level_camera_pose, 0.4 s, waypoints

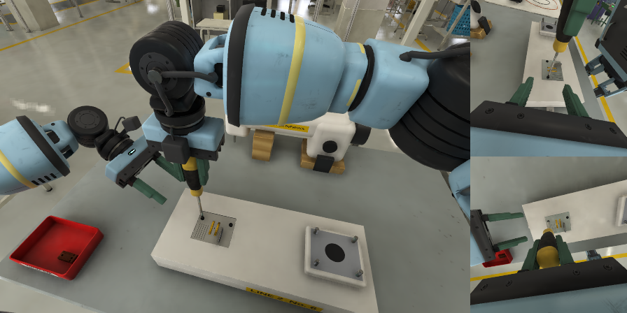R -76 309 264, 0 100 0, 97 0 -23, 29. L -144 392 301, 77 52 -35, -41 -1 -91, 59. Base. Head 6 45. Camera 529, 0 70 71, 100 0 0
R481577316500600500597500477029 L464598325577552465459499409059 B500500500 E500500

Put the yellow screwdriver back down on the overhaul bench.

R481576316500600500598500481000
